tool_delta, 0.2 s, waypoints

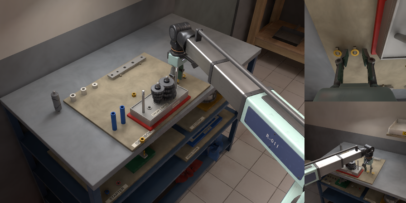R 115 793 1054, -1 100 0, -67 -1 -75, 39. Base. Camera 826, 1 66 75, 100 -1 0

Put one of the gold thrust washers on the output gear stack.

R500500500500500500474 B500500500
